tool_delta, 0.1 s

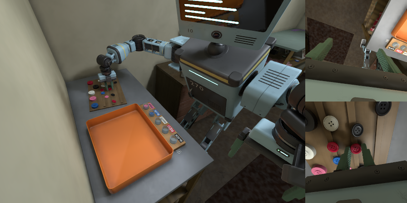R -297 601 846, -1 100 1, 87 0 49, 27. L 253 329 144, 0 100 -1, -62 1 78, 110. Base. Camera 628, 2 65 76, 100 -3 0

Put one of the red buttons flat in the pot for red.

R493502478500500500495 B500500500
